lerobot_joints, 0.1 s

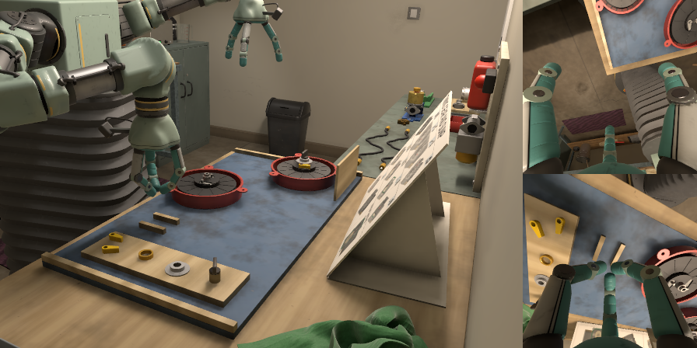R joints 65 66 -60 117 -140 125 116, 415 -357 92, 0 1 -100, 38 93 1, 8, tips 0 -14 143, 9 5 142, -10 6 142. L joints 113 26 -91 92 -111 122 -65, 491 107 289, 0 0 -100, 0 -100 0, 142, tips 0 82 147, 71 -41 147, -71 -41 147. Torso joints 368. Base. Camera 767 -1119 452, -18 91 -37, 98 20 3
{"right_j1.pos": 65.1, "right_j2.pos": 65.9, "right_j3.pos": -60.2, "right_j4.pos": 116.6, "right_j5.pos": -139.5, "right_j6.pos": 124.7, "right_j7.pos": 116.0, "right_grip.pos": 6, "right_thumb_x.pos": 0.0, "right_thumb_y.pos": -14.1, "right_thumb_z.pos": 143.3, "right_index_x.pos": 9.0, "right_index_y.pos": 5.0, "right_index_z.pos": 142.1, "right_middle_x.pos": -10.1, "right_middle_y.pos": 5.8, "right_middle_z.pos": 141.9, "left_j1.pos": 113.1, "left_j2.pos": 26.1, "left_j3.pos": -90.6, "left_j4.pos": 92.0, "left_j5.pos": -111.0, "left_j6.pos": 122.0, "left_j7.pos": -64.6, "left_grip.pos": 100, "left_thumb_x.pos": 0.0, "left_thumb_y.pos": 82.0, "left_thumb_z.pos": 146.6, "left_index_x.pos": 71.1, "left_index_y.pos": -41.0, "left_index_z.pos": 146.5, "left_middle_x.pos": -71.1, "left_middle_y.pos": -41.0, "left_middle_z.pos": 146.5, "t1.pos": 368.0, "forward.pos": 0.0, "left.pos": 0.0, "turn_left.pos": 0.0}

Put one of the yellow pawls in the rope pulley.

{"right_j1.pos": 58.9, "right_j2.pos": 73.8, "right_j3.pos": -56.1, "right_j4.pos": 114.4, "right_j5.pos": -137.1, "right_j6.pos": 119.7, "right_j7.pos": 122.5, "right_grip.pos": 5, "right_thumb_x.pos": 0.0, "right_thumb_y.pos": -12.1, "right_thumb_z.pos": 143.3, "right_index_x.pos": 6.0, "right_index_y.pos": 3.0, "right_index_z.pos": 142.1, "right_middle_x.pos": -7.1, "right_middle_y.pos": 3.8, "right_middle_z.pos": 141.9, "left_j1.pos": 113.1, "left_j2.pos": 26.1, "left_j3.pos": -90.7, "left_j4.pos": 92.0, "left_j5.pos": -111.0, "left_j6.pos": 122.0, "left_j7.pos": -64.6, "left_grip.pos": 100, "left_thumb_x.pos": 0.0, "left_thumb_y.pos": 82.0, "left_thumb_z.pos": 146.6, "left_index_x.pos": 71.1, "left_index_y.pos": -41.0, "left_index_z.pos": 146.5, "left_middle_x.pos": -71.1, "left_middle_y.pos": -41.0, "left_middle_z.pos": 146.5, "t1.pos": 368.0, "forward.pos": 0.1, "left.pos": 0.1, "turn_left.pos": 0.0}
